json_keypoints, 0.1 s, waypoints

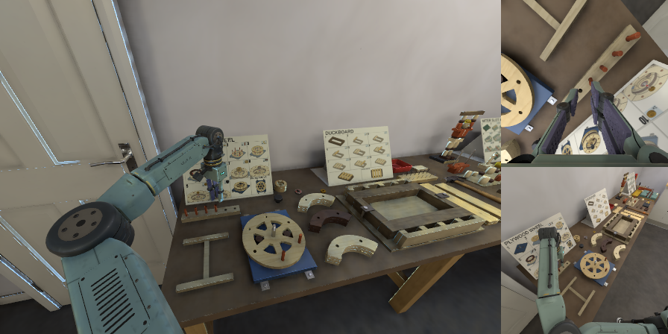R 785 -3 106, -1 -1 -100, 76 65 -1, 22. Base. Camera 245 -19 534, 85 -19 -49, -21 -98 0
{"arm": {"points": [786.4, -2.1, 225.9, 768.9, -16.2, 106.1, 800.8, 10.8, 105.6]}, "base": [0.0, 0.0, 0.000]}

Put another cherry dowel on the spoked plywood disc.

{"arm": {"points": [796.7, 5.6, 208.9, 780.8, -8.6, 88.9, 812.7, 18.4, 88.8]}, "base": [0.2, -0.1, 0.000]}
